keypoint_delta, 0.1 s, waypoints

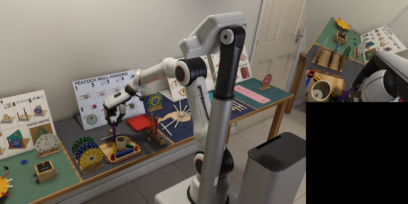R -194 788 1183, -10 100 -1, -97 -9 -24, 0, tips 21 50 176, 23 79 178, 9 64 90, -15 60 80, -31 60 72. Base. Camera 923, 1 48 88, 100 -2 0

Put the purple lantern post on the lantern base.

R499506499497499501506500503t500504499i500496499m500500500r500500500l501500500 B501499500
